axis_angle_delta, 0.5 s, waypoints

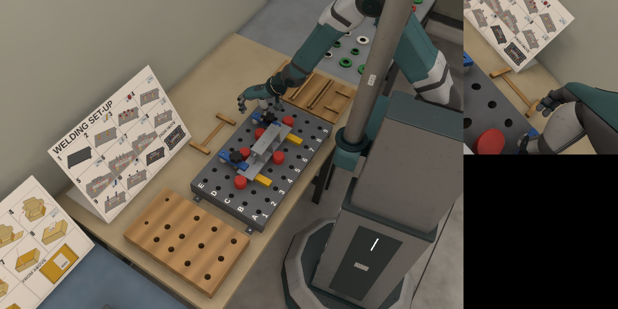R 55 509 932, -1 0 -100, 4 100 0, 54, tips 24 16 124, 23 84 125, 6 84 125. Base. Camera -893 151 2050, 54 25 -80, 42 -91 0

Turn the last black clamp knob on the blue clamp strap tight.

position: 3.0 -2.0 0.0; rotation: 0.07 -0.07 -1.00 2.4; gripper: 6.1; thumb: -1.8 -0.9 -0.1; index: 0.0 0.0 0.0; middle: 0.0 0.0 0.0
base: 0.0 0.0 -0.1
